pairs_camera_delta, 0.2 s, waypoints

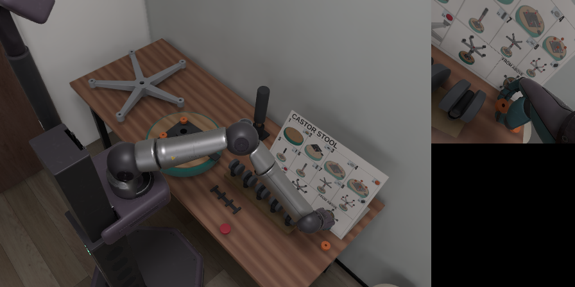R 364 309 1384, -1 64 77, 74 -51 43, 24, tips 14 26 124, 24 64 126, 6 67 125, -10 40 59, -21 40 53. Base. Camera 1307, 1 -64 -77

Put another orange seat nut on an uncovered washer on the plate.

position x=+0 y=-1 z=-2 rotation rx=+0.0 ry=-0.1 rz=+0.1 grip=-15 thumb thumb_x=+3 thumb_y=+17 thumb_z=-5 index index_x=-1 index_y=-7 index_z=-2 middle middle_x=+0 middle_y=-9 middle_z=-3 ring ring_x=+0 ring_y=+1 ring_z=-1 little little_x=+0 little_y=+1 little_z=-1 | base forward=+0 left=+0 turn_left=+0.0
